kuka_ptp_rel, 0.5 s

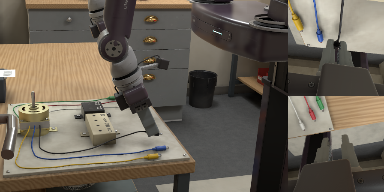R joints 6 34 23 105 -3 36 -3, 349 -225 129, -33 0 -94, 0 -100 0, 22. L joints -11 50 27 93 4 35 2, 333 126 43, -42 4 -91, -9 -100 0, 10. Torso joints 809. Base. Camera 605 1031 459, -25 -91 -33, -97 25 4

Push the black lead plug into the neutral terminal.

R: PTP_REL {A1 -0.01, A2 0.07, A3 -0.03, A4 -0.09, A5 0.00, A6 0.06, A7 0.00}
L: PTP_REL {A1 -4.60, A2 -15.99, A3 3.95, A4 12.80, A5 -4.34, A6 -18.05, A7 -0.44}
L: GRIP(0.0)
